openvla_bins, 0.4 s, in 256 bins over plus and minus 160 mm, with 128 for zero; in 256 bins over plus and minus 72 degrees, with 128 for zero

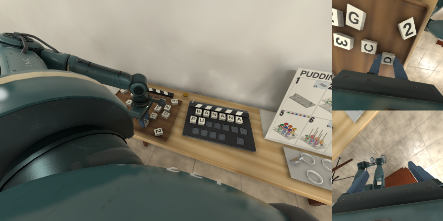R 409 247 129, 0 67 74, 71 52 -47, 110. L -102 51 609, -2 68 73, -35 68 -65, 33. Base. Head 45 47. Camera 508, 0 -68 -74

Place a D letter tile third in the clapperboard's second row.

128 128 128 128 128 128 255 135 107 106 128 128 128 65 128 128 128 128 128
